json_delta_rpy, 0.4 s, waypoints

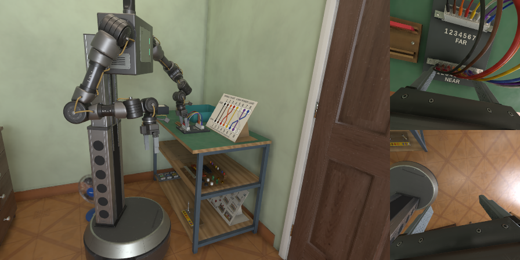R 224 -274 865, 11 -19 -98, 56 -80 22, 110. L 325 341 831, 20 10 -98, 45 -89 0, 87. Base. Camera 459 -1265 1265, -3 96 -28, 100 5 5

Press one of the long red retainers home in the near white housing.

{"right": {"position": {"x": 0.0, "y": -0.1, "z": -0.1}}, "left": {"position": {"x": 0.1, "y": 0.1, "z": -0.1}, "rotation": {"roll": -0.1, "pitch": 0.1, "yaw": 0.0}, "grip": 0.93}}
